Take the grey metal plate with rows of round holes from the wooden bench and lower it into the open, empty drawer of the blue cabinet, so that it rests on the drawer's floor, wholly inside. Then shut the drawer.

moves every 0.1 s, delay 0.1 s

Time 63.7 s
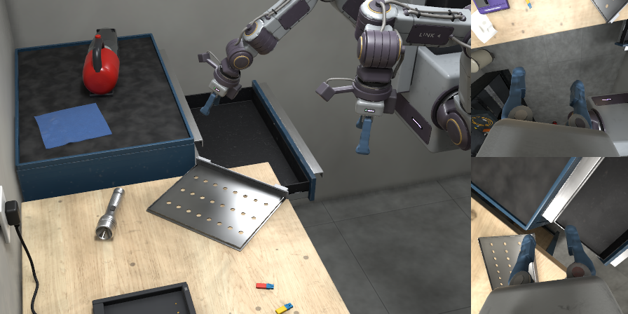C536 R493727620456589513541507591045e565641630 L568670500497600500517500598072e622625522

R520537439502501519500e498528458
R528533440501499520500e497529465
R533528443500497519500e496531471
R535521450499496517500e497530475
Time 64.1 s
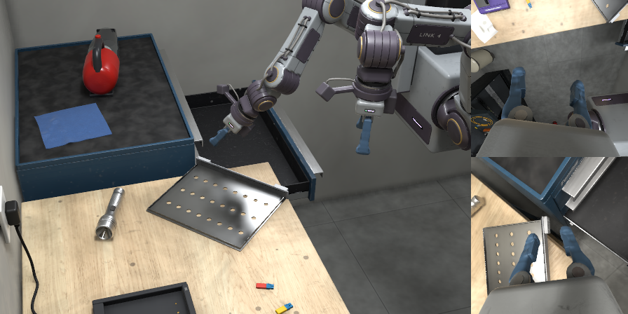C536 R500739600438577516540513591034e564650616 L569670500497600500517501598072e622625522

R533515459499496514500e499528478
R526510470499497511500e499523483
R518507479499497508500e499518488
R510504488e499511494
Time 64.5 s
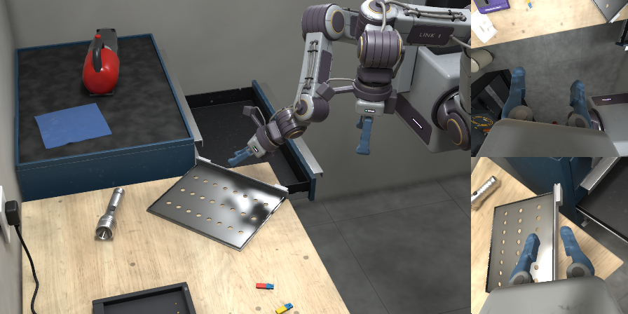C536 R510744586426566513533520592034e563659609 L569670500497600500517501598072e622625522

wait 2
R500500500
hold
R500501500
R500506500
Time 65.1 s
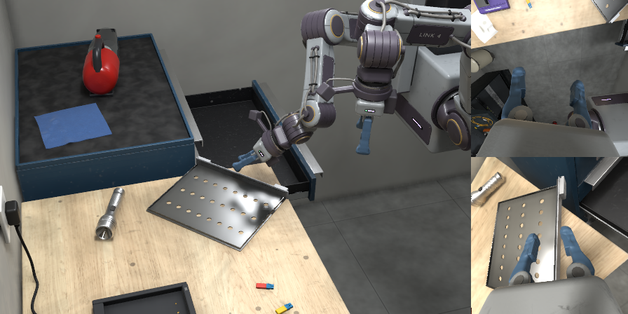C536 R512745584424564511532521592034e563662607 L569670500497600500517500599072e622625522

R499512500e493513500
R499518500e489520502
R499520501e487524503
R500520501e490522502
